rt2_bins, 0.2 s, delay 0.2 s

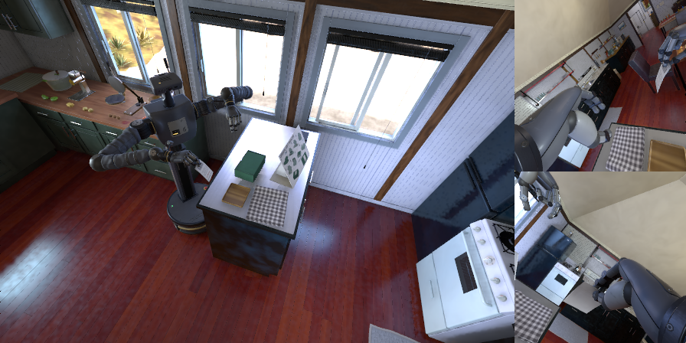R 583 -94 440, 57 51 -64, 48 43 76, 0, tips 15 39 124, 23 50 125, 6 50 124, -10 43 56, -22 42 51. L 520 178 511, 40 -15 -91, -85 31 -42, 42, tips 15 -18 124, 24 -75 125, 6 -75 125, -10 -41 66, -21 -39 60. Base. Camera 1434 -421 1327, -51 45 -73, 63 78 4

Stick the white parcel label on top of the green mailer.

0 128 128 128 128 128 128 255 128 128 128 128 128 128 128 128 128 128 128 128 128 128 128 128 128 128 128 128 128 144 128 128 128 128 128 128 128 128 128 128 128 128 128 128 128 127 128 149
